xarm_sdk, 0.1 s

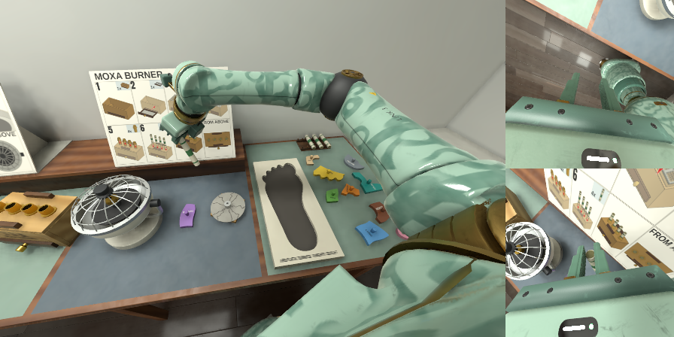R 631 -76 224, 56 27 -78, 49 -87 5, 16. L 385 365 260, 0 2 -100, -20 -98 -2, 38. Base. Head -32 45. Camera 165 -43 506, 61 -37 -70, -52 -85 0
right.set_servo_cartesian([630.7, -76.0, 223.5, 176.4, -38.2, 31.4])
right.set_gripper_position(125)
left.set_servo_cartesian([384.8, 364.8, 259.6, -179.0, 0.2, -11.7])
left.set_gripper_position(291)
base.move(0.0, 0.0, 0.0)
head.move(-31.6, 44.7)

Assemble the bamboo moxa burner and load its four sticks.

right.set_servo_cartesian([649.3, -45.9, 233.2, 175.7, -43.1, 23.8])
right.set_gripper_position(3)
left.set_servo_cartesian([384.7, 365.0, 259.5, -179.1, 0.2, -11.7])
base.move(-0.3, -0.2, 0.0)
head.move(-31.4, 44.7)
